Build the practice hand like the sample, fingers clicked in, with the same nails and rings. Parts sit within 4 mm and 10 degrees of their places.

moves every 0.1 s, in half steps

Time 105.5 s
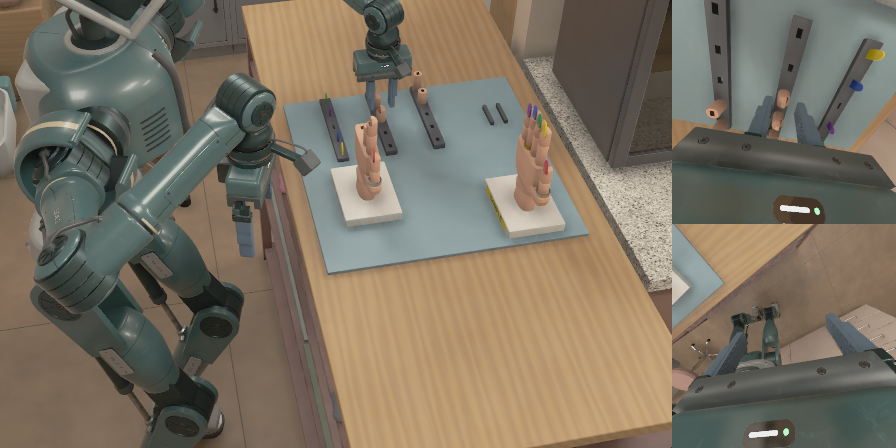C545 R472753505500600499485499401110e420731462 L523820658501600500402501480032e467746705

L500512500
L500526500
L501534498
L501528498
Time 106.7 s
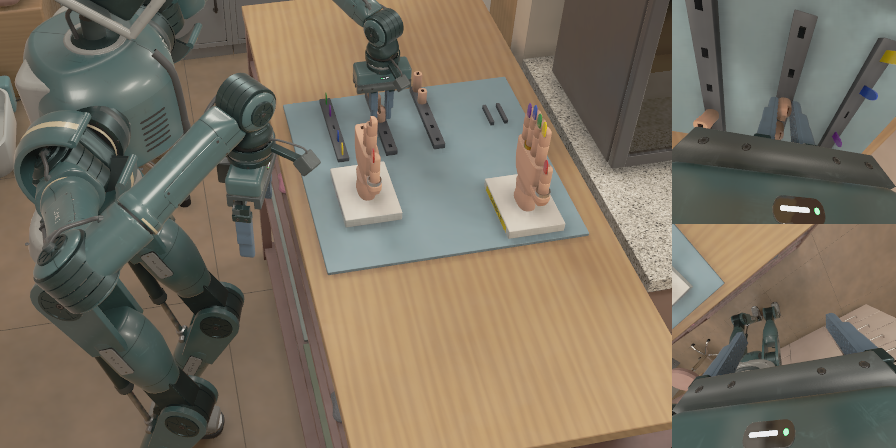C545 R472753505500600499485499401110e420731462 L523827658501600500402501481018e469749704

L500494500
L500486500
L501476498
L498466493
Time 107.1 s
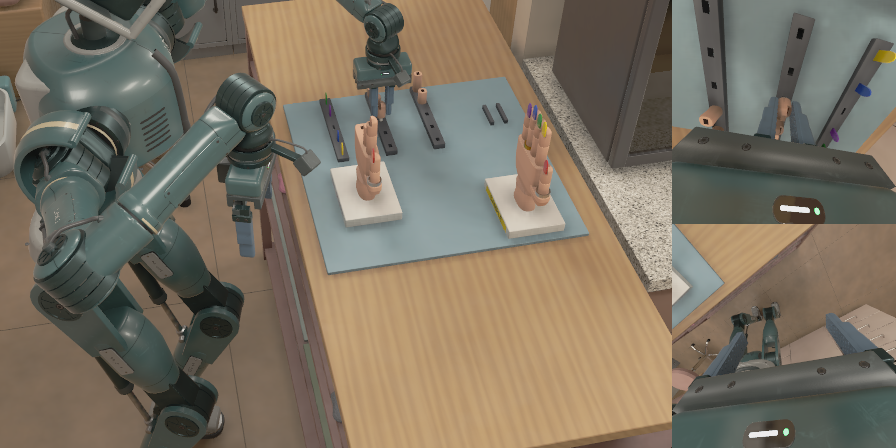C545 R472753505500600499485499401110e420731462 L523824657501600500402501481018e468748705

L496456477e506476491
L495450457e512476485
L493440437499500502500e520474476
L491434425e525470469
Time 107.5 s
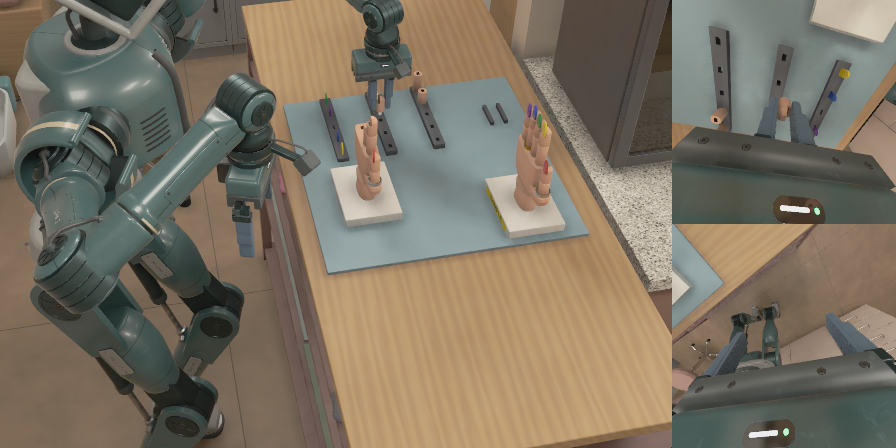C545 R472753505500600499485499401110e420731462 L522812647500600500402500481018e470743702

L489428418e528464462
L487428418
L487426418
L485426419500498500500
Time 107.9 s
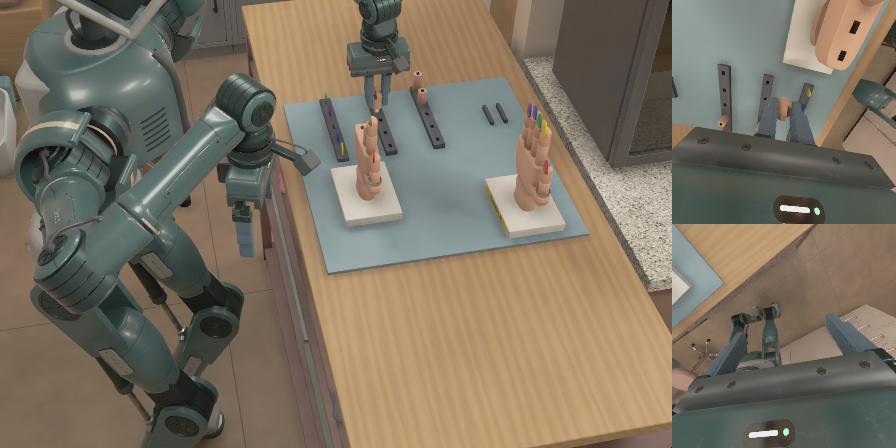C545 R472753505500600499485499401110e420731462 L519796630500600500402500481018e476736693

L485428419
L487430418500500500500e522456440
L490430416e519456435
L490432416e518462434
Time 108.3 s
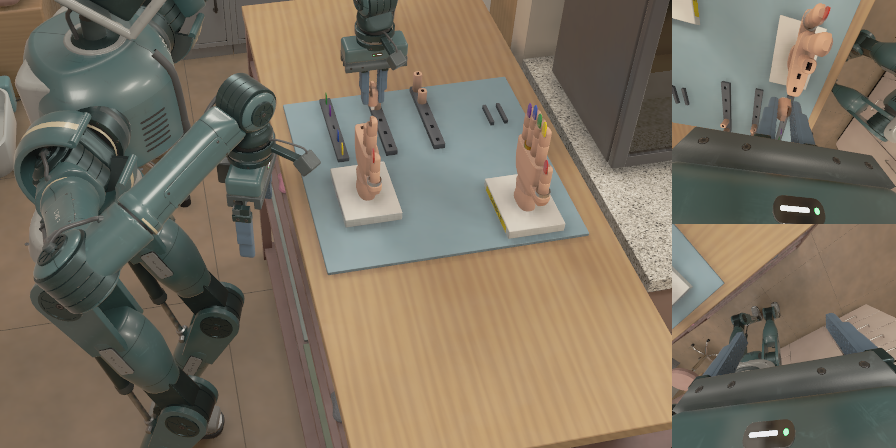C545 R472753504500600499485499401110e420731462 L516781612500600501402501480018e481727680

L490440423e513468439
L491454436e509472445
L495480459
L497506480
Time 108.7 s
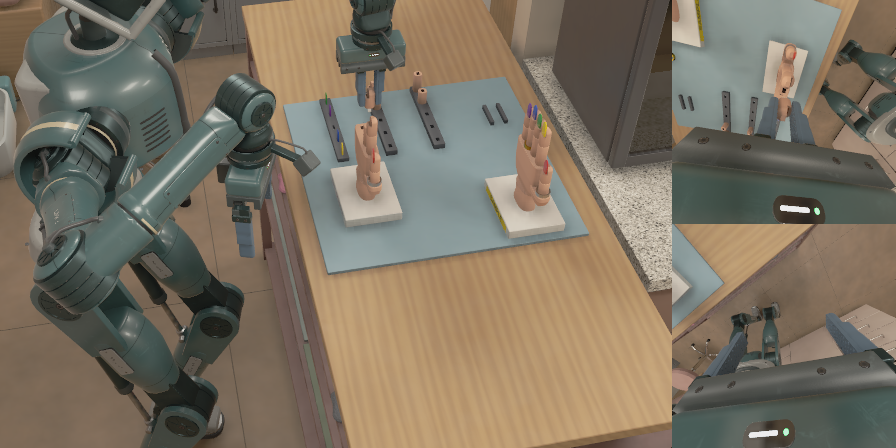C545 R472753504500600499485499401110e420731462 L514773600500600501402501480018e483721669

L500518494
L500516500
L500510500
hold
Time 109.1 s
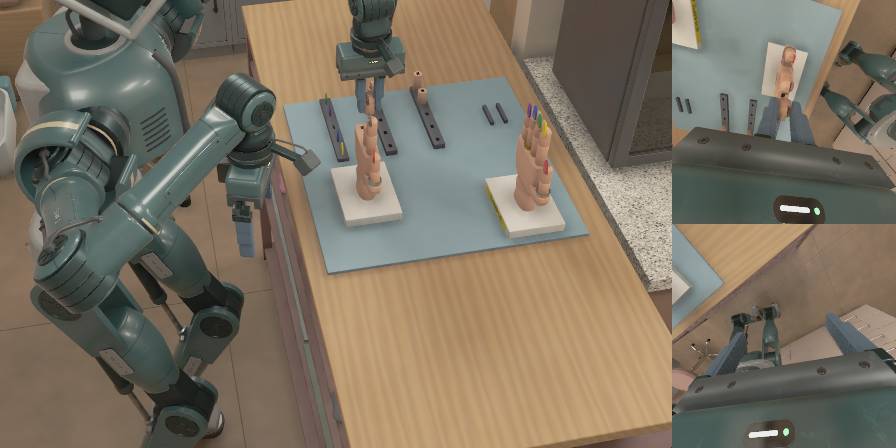C545 R472753505500600499485499401110e420731462 L514776600500600501402501480018e484722668

hold
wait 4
L499504502
L500512504
L500520504
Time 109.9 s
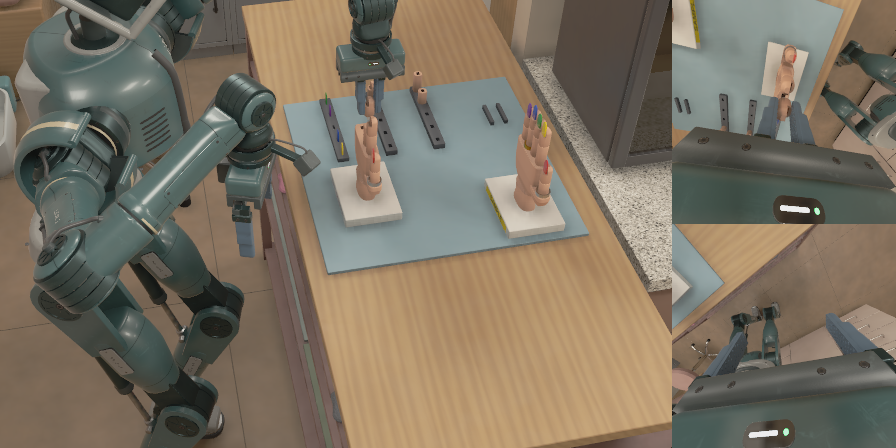C545 R472753505500600499485499401110e420731462 L514778600500600501402501480018e484723669

L501524503
L500522500
L498516499
L500508500
